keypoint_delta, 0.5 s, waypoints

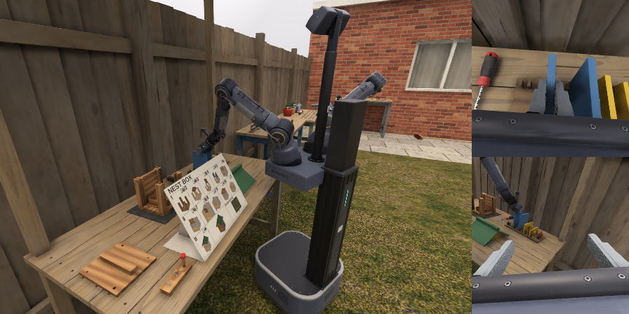R 566 237 1589, -100 7 1, -1 -35 94, 110. L -238 487 1371, -63 70 33, 46 0 89, 11. Base. Camera 641, 0 35 94, 100 0 0

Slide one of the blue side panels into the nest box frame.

R500500500500500500500500500 L497416495494499494504499513 B500500500
